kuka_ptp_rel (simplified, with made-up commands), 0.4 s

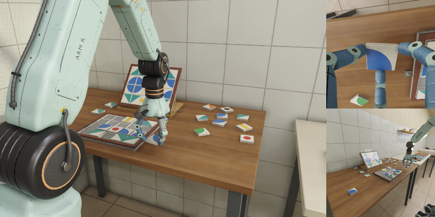R joints -15 14 119 -4 37 -52, 380 107 66, 1 0 -100, 35 94 1, 50, tips 0 -32 146, 32 19 146, -26 15 147. Torso joints 237. Base. Camera -171 -405 471, 70 61 -37, 65 -76 -1

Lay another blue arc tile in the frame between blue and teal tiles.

PTP_REL {A1 -0.53, A2 -0.68, A3 1.17, A4 -0.19, A5 -0.04, A6 7.69}
GRIP(35.6)
